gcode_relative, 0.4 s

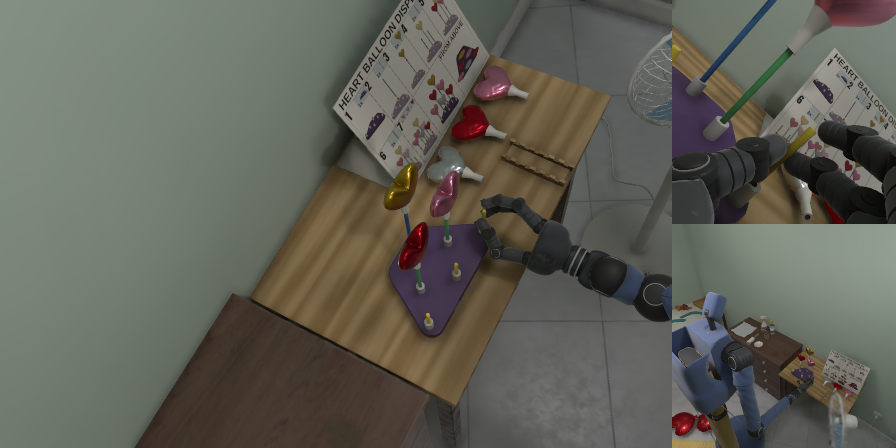R 736 -379 92, 100 2 -1, 2 -75 66, 11, tips 0 -9 175, 15 38 178, -15 11 177. Base. Camera 434 237 1526, 35 -29 -89, -83 -54 -16

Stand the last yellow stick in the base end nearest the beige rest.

G91 G1 X0.2 Y0.5 Z-9.5 A0.0 B0.0 C0.0 S0.1
